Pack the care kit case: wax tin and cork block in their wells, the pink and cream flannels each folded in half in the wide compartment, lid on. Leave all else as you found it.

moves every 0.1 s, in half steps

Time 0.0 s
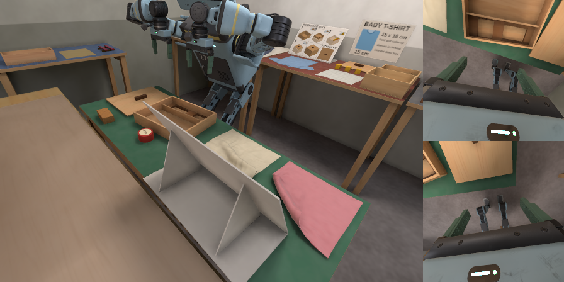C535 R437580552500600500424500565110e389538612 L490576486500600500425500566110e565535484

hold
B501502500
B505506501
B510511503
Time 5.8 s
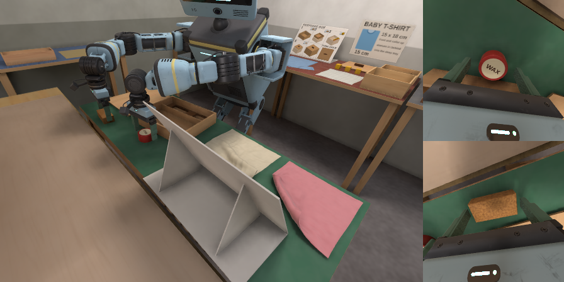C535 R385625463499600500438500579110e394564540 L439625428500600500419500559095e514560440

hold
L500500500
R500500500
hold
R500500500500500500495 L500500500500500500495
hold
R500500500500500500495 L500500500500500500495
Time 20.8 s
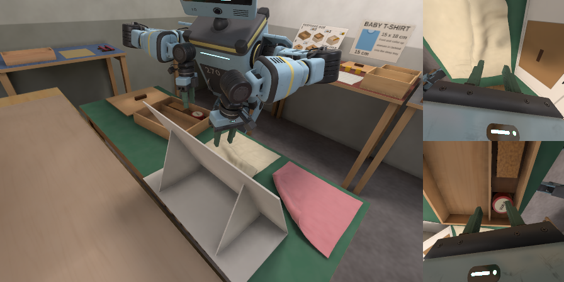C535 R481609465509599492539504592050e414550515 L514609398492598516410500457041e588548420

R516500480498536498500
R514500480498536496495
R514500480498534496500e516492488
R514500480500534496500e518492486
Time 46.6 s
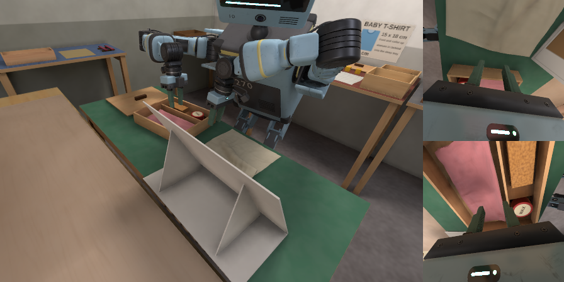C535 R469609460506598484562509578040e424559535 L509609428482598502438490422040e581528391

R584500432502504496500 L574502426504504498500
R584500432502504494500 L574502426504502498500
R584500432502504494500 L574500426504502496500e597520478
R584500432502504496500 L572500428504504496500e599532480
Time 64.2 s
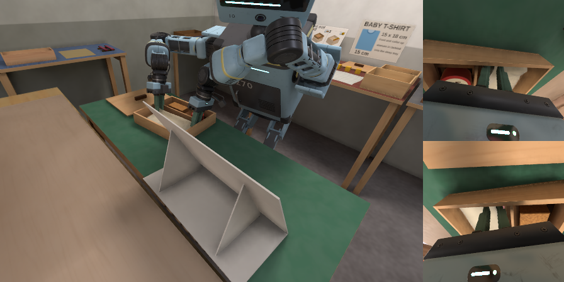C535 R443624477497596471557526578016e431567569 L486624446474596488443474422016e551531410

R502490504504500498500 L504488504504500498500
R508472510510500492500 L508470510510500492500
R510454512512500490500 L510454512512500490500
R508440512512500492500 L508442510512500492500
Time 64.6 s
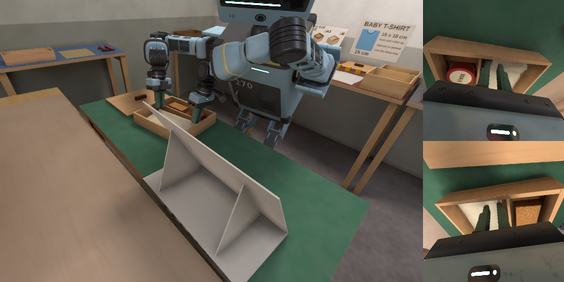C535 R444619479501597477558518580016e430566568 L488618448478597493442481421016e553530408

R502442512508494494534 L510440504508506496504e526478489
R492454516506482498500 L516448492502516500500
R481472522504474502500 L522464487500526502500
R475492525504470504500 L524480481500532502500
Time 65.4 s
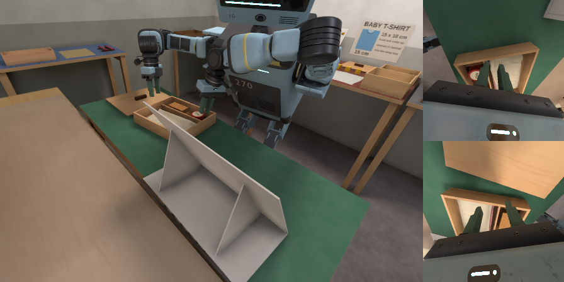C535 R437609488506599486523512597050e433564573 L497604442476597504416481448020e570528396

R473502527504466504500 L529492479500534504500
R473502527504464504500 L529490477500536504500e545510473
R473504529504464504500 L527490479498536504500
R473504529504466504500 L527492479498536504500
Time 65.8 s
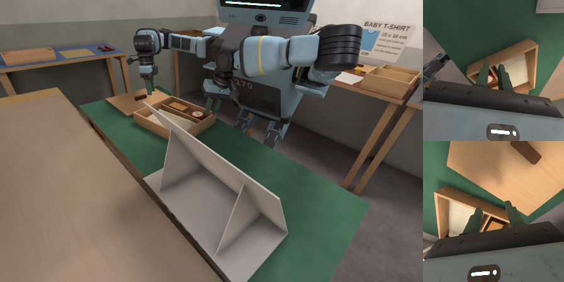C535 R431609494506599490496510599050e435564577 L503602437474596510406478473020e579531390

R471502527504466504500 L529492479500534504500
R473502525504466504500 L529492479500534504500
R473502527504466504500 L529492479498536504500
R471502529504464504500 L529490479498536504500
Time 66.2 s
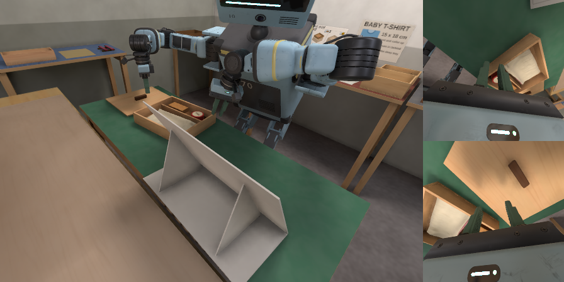C535 R424610501505600494470507595050e437563579 L510600432475595516403474499020e589535385

R471502527504464504500 L529490479500534504500e538514487
R473504527504466506500 L529492479500534504500e540514487
R473504527504466506500 L529492479498536504500e538518487
R471502527504464504500 L531490479498536504500e538516489
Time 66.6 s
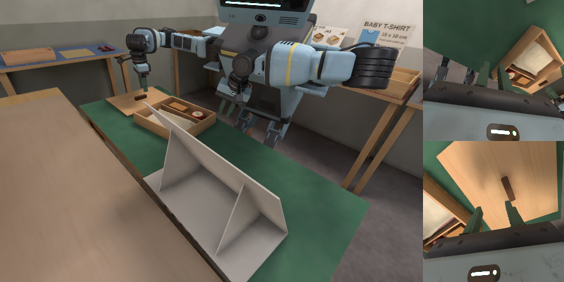C535 R418610507502600498445503584050e438563582 L516598427477595522408471525020e598539382

R475502523504468502500 L526492481500532504500
R480502520502476502500 L520494484500526504500
R486502514502484502500 L512496488500516502500
R494500508502492502500 L506498494500508500500
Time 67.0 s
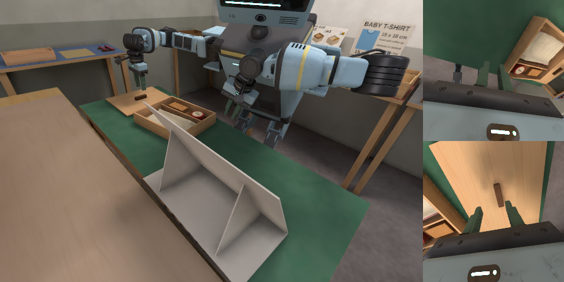C535 R414611511501600500430501571050e439563584 L521597424479594526415469543020e604542380

hold
hold
R492514504500498500500
R486530510498496500500e504508506
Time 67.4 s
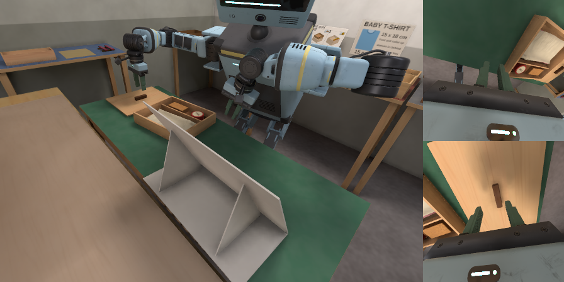C535 R413612512500600500429500570050e440563584 L521597424479594526416469544020e604542380

R484540514498496500500 L500500500
R484542512500496500500
R490542506500496500500
R496540502
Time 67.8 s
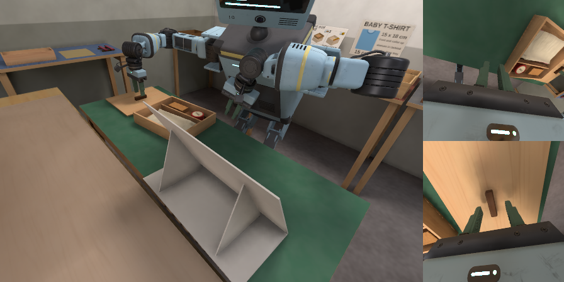C535 R410621514501600500426501568050e440564585 L521597424479594526416469544020e604543380

R500532502
R500522500
R500512500
hold
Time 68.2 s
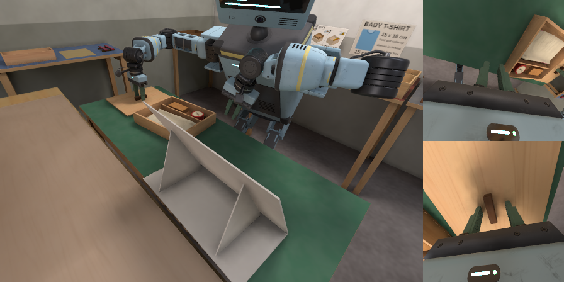C535 R410626514501600500426501568050e440564585 L521597424479594526415469544020e604543380

hold
hold
R500500500500500502460
R500500500500500502460
R500500500500500500460
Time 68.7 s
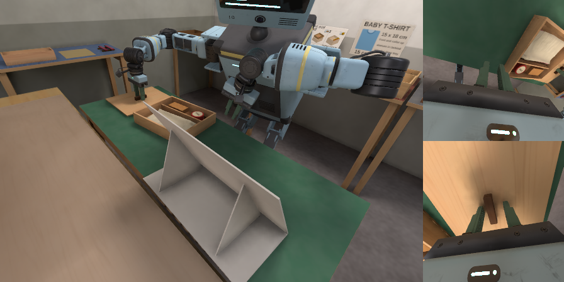C535 R410627514500600500426500568034e441564585 L521597424479594526415469544020e604543380

R500500500500500498465
hold
R500500500500500500500
R500488500
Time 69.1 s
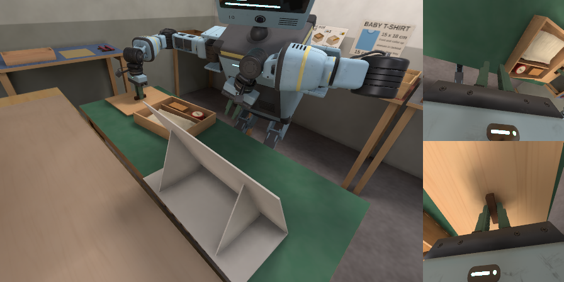C535 R410627514500600500427500568016e440564585 L521597424479594526415469544020e604543380

R500466500
R500442498
R502426500
R508426492500506500500
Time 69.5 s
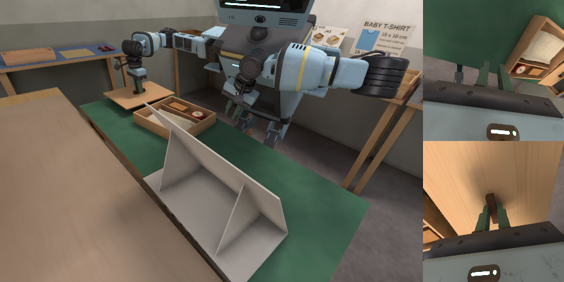C535 R410616514500600500427500568016e441563585 L521597424479594526415469544020e604543380

R521440478500520500500
R533464465500530500500
R543484455500532500500
R547494453500534500500
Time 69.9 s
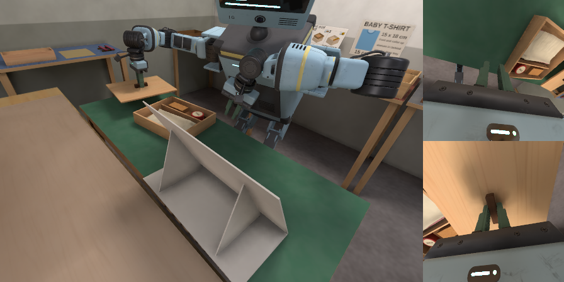C535 R416608507500600500442500581016e438564581 L521597424479594526415469544020e604543380

R549498451500534500500
R549498451498534500500
R549496451498534500500
R549496453500536500500
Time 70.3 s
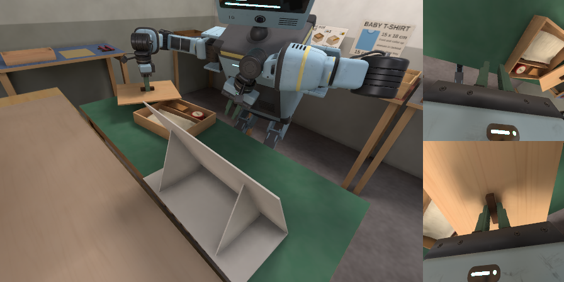C535 R427608497500600499466501594016e433565573 L521597424479594526415469544020e604543380

R547498453500536500500
R549498451500536500500e477502449
R549496451500534500500e479498445
R549496451500534500500e479500445
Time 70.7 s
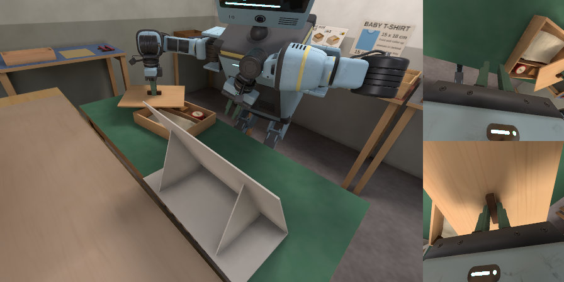C535 R438608486500600500494500600016e428566562 L521597424479594526415469544020e604542380

R547498453500534500500
R547496453498536500500
R549494451498534500500
R549496453500534500500
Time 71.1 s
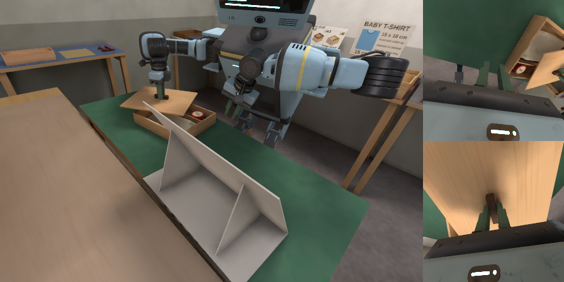C535 R449608475500600500521500598016e425567548 L521597424479594526415469544020e604543380

R549498451500536500500
R547498451500536500500
R547496453500534500500e500494430
R541500459498530500500
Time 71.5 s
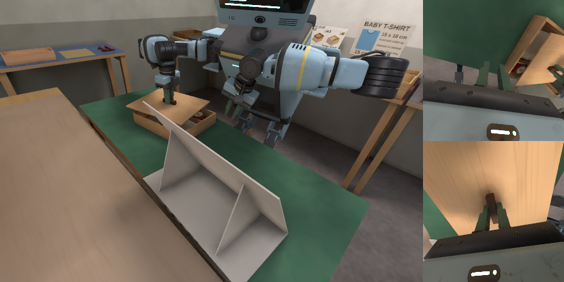C535 R460608465500600501547500588016e424567532 L521597424479594526415469544020e604543380

R531510471498524500500
R516512484500516500500
R508504494
R502500498500502500500
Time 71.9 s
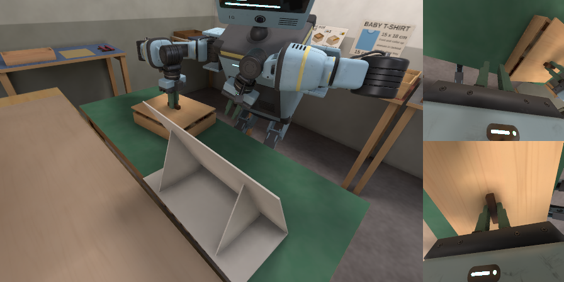C535 R464610460499600500558500581016e424568525 L521597424479594526415469544020e604543380

hold
hold
hold
R502496508506500500500
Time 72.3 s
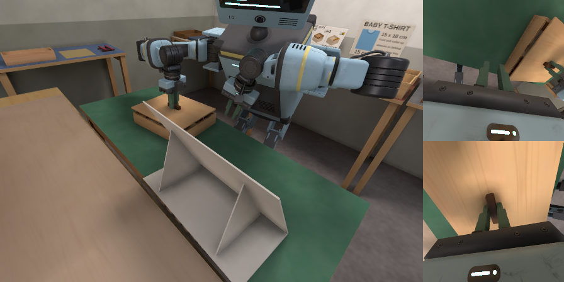C535 R464610461499600501559500581016e424568525 L521597424479594526415469544020e604543380

R502496516512500500500
R502502510
R502506500504500500500
R502504490
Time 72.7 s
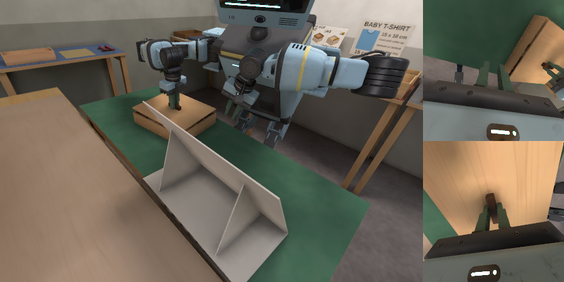C535 R464611462499600506559495581016e424568524 L521597424479594526415469544020e604543380

R502500480500500500500
R502504486496500500500
R502510496492500500500
R500516502492500500500
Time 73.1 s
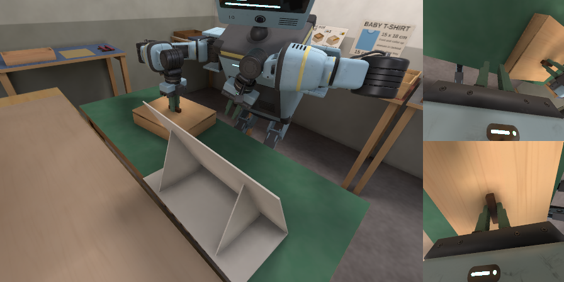C535 R465614460500600502558498581016e424569523 L521597424479594526415469544020e604543380

R500520502494500500500
R500522502498500500500
R500526502
R500528502
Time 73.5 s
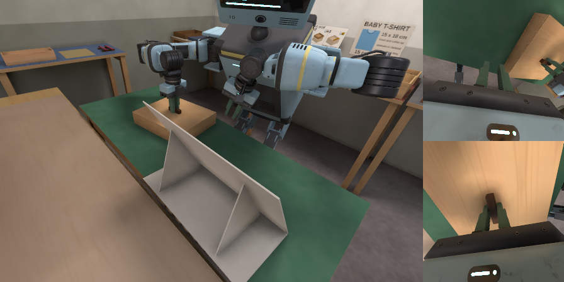C535 R465615460500600500558500581016e424571525 L521597424479594526416469544020e604543380

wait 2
R500512502
R500502502500500502534
R500500502
hold
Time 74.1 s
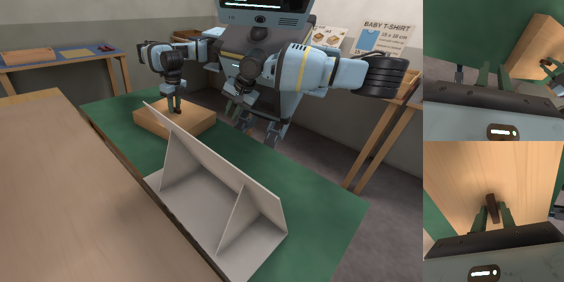C535 R465615460500600499559501581036e424571525 L521597424479594526415469544020e604543380

hold
hold
hold
R500496500
R500476500
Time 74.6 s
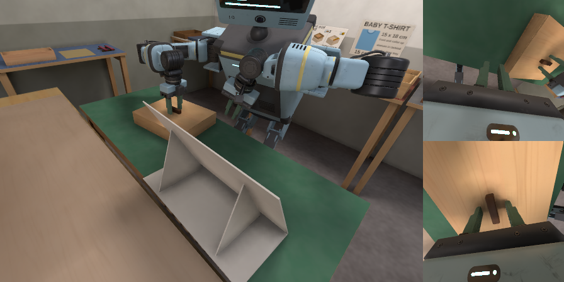C535 R465615460500600500558501581050e424570525 L521597424479594526415469544020e604543380

R500454502e500472496
R498432510
R493420522
R489420538
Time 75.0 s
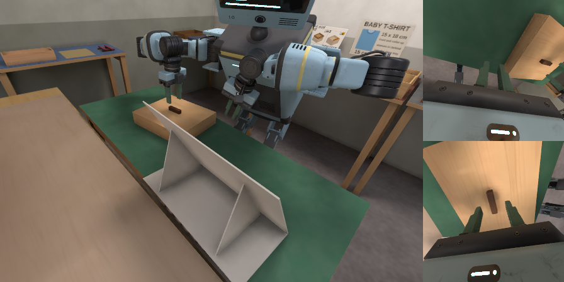C535 R464601462499600499558501581050e424563526 L521597424479594526415469544020e604543380

R485426550e499458546
R487444546e501458546
R491464530e503474532
R496482514e502488514
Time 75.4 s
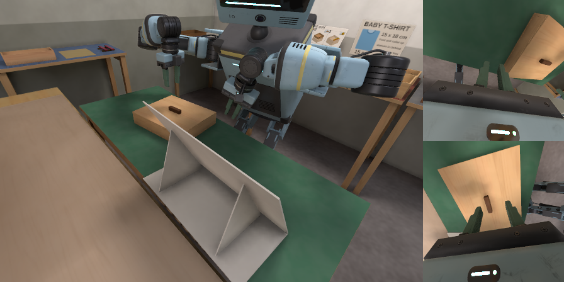C535 R461588471499600499558501581050e424556535 L521597424479594526416469544020e604542380

R498496504
hold
hold
hold
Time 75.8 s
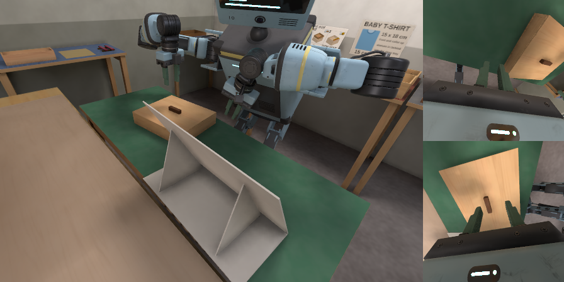C535 R461587472499600499558501581050e424556536 L521597424479594526415469544020e604543380

hold
hold
hold
hold
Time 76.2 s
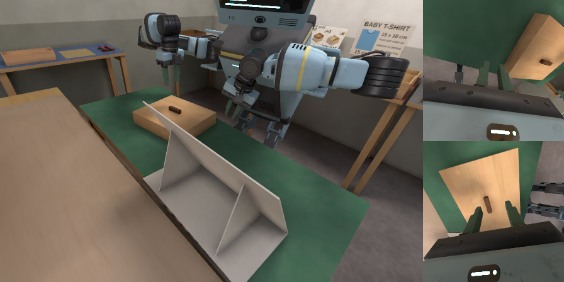C535 R461587472499600500558501581050e424556536 L521597424479594526415469544020e604543380

hold
hold
hold
hold
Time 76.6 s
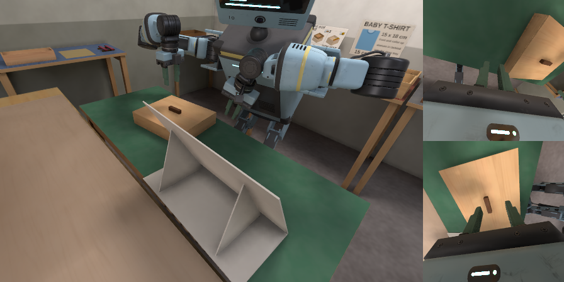C535 R461587472499600500558501581050e424556536 L521597424479594526415469544020e604543380

done
